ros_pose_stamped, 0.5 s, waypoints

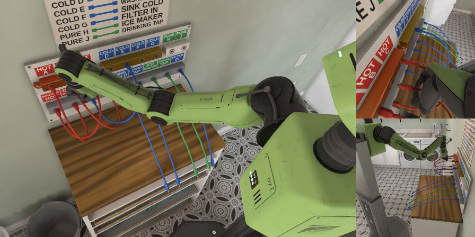R 615 -416 1146, 58 -7 -81, -77 -37 -52, 0, tips 17 37 106, 19 53 107, 6 45 63, -10 43 56. Base. Camera 364 212 1904, -12 -59 -80, -99 2 13
pose: {position: {x: 0.6152, y: -0.4164, z: 1.1461}, orientation: {x: -0.780, y: 0.544, z: -0.273, w: 0.143}}
gripper: {position: 0.0000}
thumb: {thumb_x: 0.0168, thumb_y: 0.0372, thumb_z: 0.1059}
index: {index_x: 0.0190, index_y: 0.0530, index_z: 0.1075}
middle: {middle_x: 0.0065, middle_y: 0.0449, middle_z: 0.0629}
ring: {ring_x: -0.0101, ring_y: 0.0430, ring_z: 0.0558}
base: {forward: 0.0000, left: 0.0000, turn_left: 0.000}

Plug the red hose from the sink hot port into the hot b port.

pose: {position: {x: 0.6157, y: -0.4235, z: 1.1448}, orientation: {x: -0.780, y: 0.546, z: -0.273, w: 0.140}}
thumb: {thumb_x: 0.0218, thumb_y: 0.0609, thumb_z: 0.0887}
index: {index_x: 0.0249, index_y: 0.0305, index_z: 0.0891}
middle: {middle_x: 0.0064, middle_y: 0.0439, middle_z: 0.0642}
ring: {ring_x: -0.0101, ring_y: 0.0422, ring_z: 0.0563}
base: {forward: -0.0002, left: 0.0000, turn_left: 0.000}
